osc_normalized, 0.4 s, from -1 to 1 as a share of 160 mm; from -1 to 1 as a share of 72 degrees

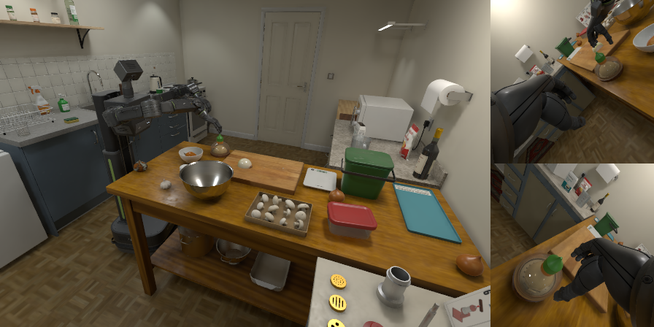R 627 -14 168, 9 1 -100, 100 0 9, 70, tips 13 -2 105, 17 81 105, 3 81 106, -11 81 102, -23 81 89. L 484 250 217, 19 -9 -98, -89 41 -21, 36, tips 13 -15 105, 18 -63 105, 4 -63 105, -11 -64 102, -23 -66 92. Base. Camera 1034 -1445 693, -12 88 -46, 99 15 3

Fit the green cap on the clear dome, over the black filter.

[-0.363, -0.236, 0.080, 0.000, 0.000, 0.000, -0.75, 0.000, 0.000, 0.000, 0.000, 0.000, 0.000, 0.000, 0.000, 0.000, 0.000, 0.000, 0.000, 0.000, 0.000, 0.000, -0.002, -0.001, 0.001, 0.000, 0.000, 0.000, 0.11, 0.000, 0.000, 0.000, 0.000, 0.000, 0.000, 0.000, 0.000, 0.000, 0.000, 0.000, 0.000, 0.000, 0.000, 0.000, 0.000, 0.000, 0.000]
